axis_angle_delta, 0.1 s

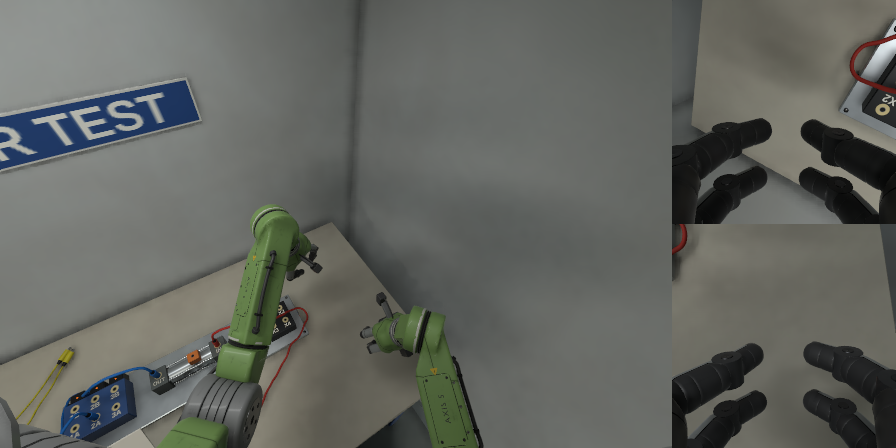R 428 -99 119, 37 21 -91, 50 -87 0, 26, tips 18 -21 146, 18 21 146, -18 21 146, -18 -20 146. L 574 111 215, 36 -7 -93, -74 59 -33, 18, tips 18 18 145, 18 -16 145, -18 -19 146, -18 19 146. Base. Camera 113 2 870, 68 2 -73, 3 -100 0

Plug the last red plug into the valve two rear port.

right position: 0.0 0.0 0.0; gripper: 2.6; thumb: 0.0 0.0 0.0; index: 0.0 0.0 0.0; middle: 0.0 0.0 0.0; ring: 0.0 0.0 0.0
left position: -3.0 0.6 -2.4; rotation: 0.34 0.66 -0.67 13.1; gripper: 2.6; thumb: 0.0 0.3 0.1; index: 0.0 -0.5 0.1; middle: 0.0 -0.2 0.1; ring: 0.0 0.2 0.1
base: 0.0 0.0 0.0
